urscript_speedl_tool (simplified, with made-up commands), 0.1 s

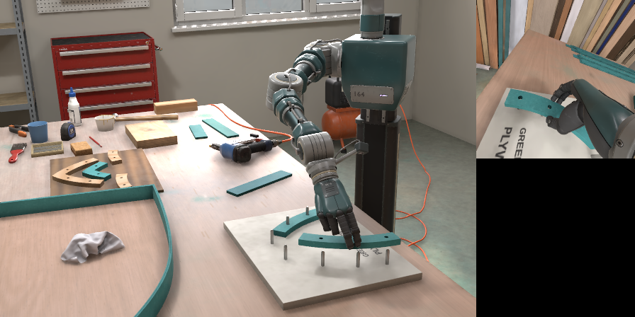R 230 597 1167, 27 96 -9, -2 -8 -100, 30, tips 16 25 124, 24 71 125, 6 70 125, -10 42 56, -22 41 51. Base. Camera 684, -1 32 95, 100 4 0

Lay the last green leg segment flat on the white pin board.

speedl(in_tool([0.000, 0.014, 0.073, 0.00, 0.00, 0.00]), a=5)
rq_move(214)
set_thumb([0.000, 0.000, 0.000])
set_index([0.000, 0.000, 0.000])
set_middle([0.000, 0.000, 0.000])
set_ring([0.000, 0.000, 0.000])
set_little([0.000, 0.000, 0.000])
set_base([0.000, 0.000, 0.00])
